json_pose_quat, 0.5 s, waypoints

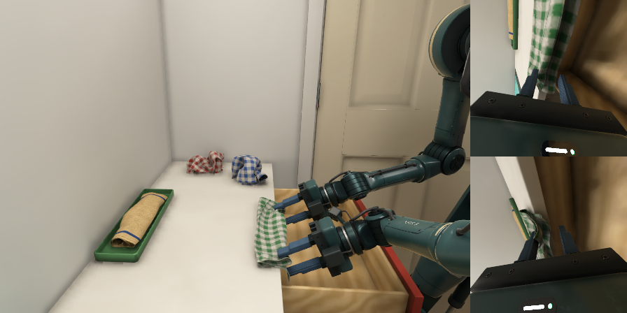R 488 -130 771, 89 2 -45, -45 -1 -89, 41. L 481 83 775, 89 3 -45, -45 -1 -89, 40. Base. Camera 528 665 1208, 11 -94 -32, -99 -11 0
{"right": {"position": [0.488, -0.130, 0.771], "rotation": [0.375, -0.609, 0.593, -0.368], "gripper": 0.041}, "left": {"position": [0.481, 0.083, 0.775], "rotation": [0.380, -0.610, 0.592, -0.364], "gripper": 0.040}, "base": [0.000, 0.000, 0.000]}

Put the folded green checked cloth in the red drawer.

{"right": {"position": [0.491, -0.130, 0.777], "rotation": [0.375, -0.610, 0.594, -0.368], "gripper": 0.040}, "left": {"position": [0.486, 0.084, 0.780]}}
